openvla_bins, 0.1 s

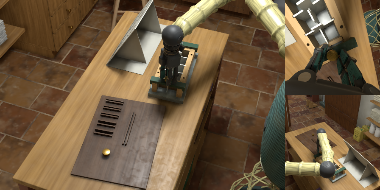R 115 -78 1891, -3 70 72, 49 63 -60, 40. Camera 1415, 2 -70 -72

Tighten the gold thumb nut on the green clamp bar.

128 128 128 128 128 128 91
